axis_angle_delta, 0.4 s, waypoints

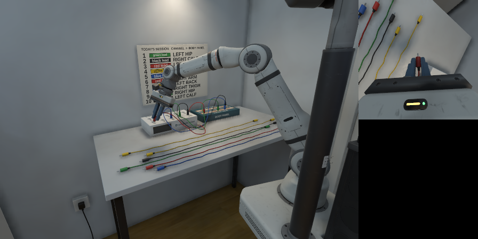R 485 482 143, -1 42 -91, 66 68 31, 13. Base. Camera -399 573 427, 92 -22 -32, -24 -97 -4

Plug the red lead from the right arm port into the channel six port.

position: 2.3 -2.3 3.8; rotation: -0.43 -0.71 0.56 18.6; gripper: 0.0
base: 0.0 0.0 0.0
